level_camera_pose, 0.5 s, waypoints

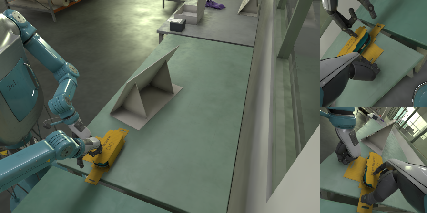R -264 730 528, -11 99 3, 62 5 79, 49, tips 15 3 124, 15 91 125, 7 44 75. L -343 803 655, -19 97 14, -89 -23 39, 0, tips 35 -66 101, 21 -42 64, 5 -40 64. Base. Camera 799, 0 66 75, 100 -1 0
R434682382489599503562505579049t500500500i500500500m500500500 L414701414481597514411477539000t500500500i500500500m500500500 B500500500

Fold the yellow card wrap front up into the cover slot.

R433685381486599500562509578048t501500500i500498500 L417701413481597514411477540000t500500501
